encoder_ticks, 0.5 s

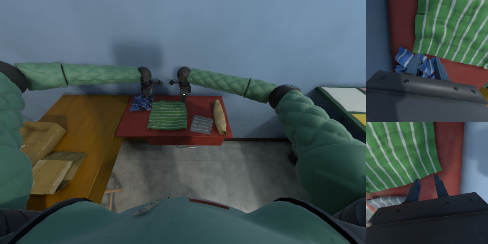R joints 71 27 -84 93 67 -84 -23, 816 -4 837, 12 2 -99, 99 0 12, 36. L joints 89 44 -108 99 80 -67 -33, 813 224 838, 12 -1 -99, -99 2 -12, 35. Torso joints 683. Base. Head 0 52. Camera 141 2 1434, 61 0 -79, 0 -100 0
2861,2350,1091,3109,2812,1088,1782,36,3058,2553,821,3179,2956,1283,1669,35,683,0,0,2048,2047,2635

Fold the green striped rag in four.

2863,2297,1099,2969,2878,1064,1698,36,3041,2497,828,3055,3045,1245,1582,35,682,0,0,2048,2049,2634
